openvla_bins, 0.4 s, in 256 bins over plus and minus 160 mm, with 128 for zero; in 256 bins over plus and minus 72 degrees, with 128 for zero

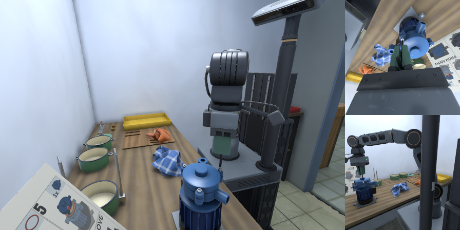R 123 82 385, 2 95 31, -34 30 -89, 5. Base. Camera 445, -2 -95 -30

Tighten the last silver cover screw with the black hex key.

128 131 129 128 128 128 5 128 128 128
